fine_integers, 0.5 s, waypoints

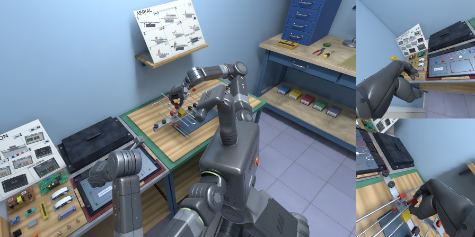R 432 -231 1030, 4 -1 -100, 99 12 4, 12, tips 15 27 124, 15 64 125, 7 45 62, -11 43 55, -22 42 51. L 364 359 1124, 10 1 -100, -99 -9 -10, 35, tips 15 -22 124, 23 -72 125, 6 -72 125, -10 -40 66, -21 -39 60. Base. Camera -61 571 1739, 39 -64 -66, -88 -47 -6
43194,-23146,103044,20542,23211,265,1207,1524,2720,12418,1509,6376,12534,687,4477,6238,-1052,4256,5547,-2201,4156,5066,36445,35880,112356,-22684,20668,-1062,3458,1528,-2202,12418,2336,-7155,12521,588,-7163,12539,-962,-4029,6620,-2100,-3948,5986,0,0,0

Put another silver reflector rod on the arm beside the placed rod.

43189,-23158,102332,20524,23179,389,0,1589,4168,12045,1676,5123,12138,686,4482,6235,-1076,4285,5515,-2156,4152,5062,36433,35893,112358,-22684,20667,-1056,3486,1511,-2184,12418,2334,-7161,12519,565,-7102,12545,-1041,-4019,6597,-2076,-3946,5993,3,2,1
